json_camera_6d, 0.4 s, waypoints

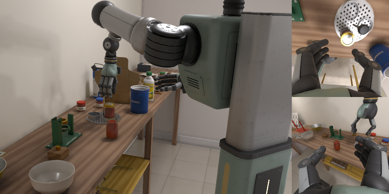R 66 -49 1410, -97 21 -14, -20 -30 93, 78, tips 0 -49 145, 23 47 146, 0 47 146, -23 47 146. L -174 -20 1514, -5 97 25, 31 -22 92, 62, tips 0 40 144, 23 -39 146, 0 -39 146, -23 -39 146. Base. Camera 590, 4 -95 -29
{"right": {"position": [0.066, -0.049, 1.410], "rotation": [-0.153, -0.931, -0.333, -0.200, -0.300, 0.933], "gripper": 0.078, "thumb": [0.000, -0.049, 0.145], "index": [0.023, 0.047, 0.146], "middle": [0.000, 0.047, 0.146], "ring": [-0.023, 0.047, 0.146]}, "left": {"position": [-0.174, -0.020, 1.514], "rotation": [-0.948, -0.123, 0.292, 0.313, -0.222, 0.923], "gripper": 0.062, "thumb": [0.000, 0.040, 0.144], "index": [0.023, -0.039, 0.146], "middle": [0.000, -0.039, 0.146], "ring": [-0.023, -0.039, 0.146]}, "base": [0.000, 0.000, 0.000]}

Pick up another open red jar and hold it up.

{"right": {"position": [0.065, -0.049, 1.409], "rotation": [-0.155, -0.930, -0.334, -0.199, -0.301, 0.932], "gripper": 0.079, "thumb": [0.000, -0.049, 0.145], "index": [0.023, 0.047, 0.146], "middle": [0.000, 0.047, 0.146], "ring": [-0.023, 0.047, 0.146]}, "left": {"position": [-0.150, 0.050, 1.372], "rotation": [-0.947, -0.131, 0.294, 0.319, -0.258, 0.912], "gripper": 0.062, "thumb": [0.000, 0.040, 0.144], "index": [0.023, -0.039, 0.146], "middle": [0.000, -0.039, 0.146], "ring": [-0.023, -0.039, 0.146]}, "base": [0.000, 0.000, 0.000]}
